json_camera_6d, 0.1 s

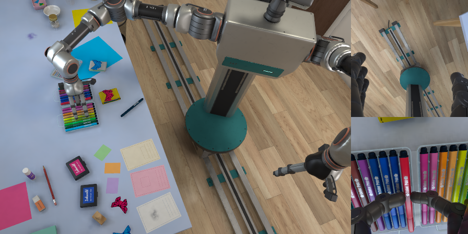R -448 -74 1269, -8 58 81, 33 79 -52, 5, tips 0 -15 129, 23 92 137, 0 9 131, -23 92 137. L 379 183 815, -11 51 86, -98 -22 0, 126, tips 0 76 145, 23 -74 147, 0 -74 147, -23 -74 147. Base. Camera 1115, 11 -51 -86
{"right": {"position": [-0.448, -0.074, 1.269], "rotation": [0.940, -0.226, 0.256, 0.331, 0.786, -0.522], "gripper": 0.005, "thumb": [0.000, -0.015, 0.129], "index": [0.023, 0.092, 0.137], "middle": [0.000, 0.009, 0.131], "ring": [-0.023, 0.092, 0.137]}, "left": {"position": [0.379, 0.183, 0.815], "rotation": [-0.191, 0.834, -0.518, -0.975, -0.222, 0.003], "gripper": 0.126, "thumb": [0.000, 0.076, 0.145], "index": [0.023, -0.074, 0.147], "middle": [0.000, -0.074, 0.147], "ring": [-0.023, -0.074, 0.147]}, "base": [0.000, 0.000, 0.000]}

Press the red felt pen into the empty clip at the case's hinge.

{"right": {"position": [-0.448, -0.073, 1.271], "rotation": [0.940, -0.225, 0.257, 0.331, 0.785, -0.523], "gripper": 0.000, "thumb": [0.000, -0.013, 0.128], "index": [0.023, 0.092, 0.137], "middle": [0.000, 0.005, 0.129], "ring": [-0.023, 0.092, 0.137]}, "left": {"position": [0.379, 0.183, 0.816], "rotation": [-0.192, 0.834, -0.518, -0.975, -0.222, 0.003], "gripper": 0.126, "thumb": [0.000, 0.076, 0.145], "index": [0.023, -0.074, 0.147], "middle": [0.000, -0.074, 0.147], "ring": [-0.023, -0.074, 0.147]}, "base": [0.000, 0.000, 0.000]}
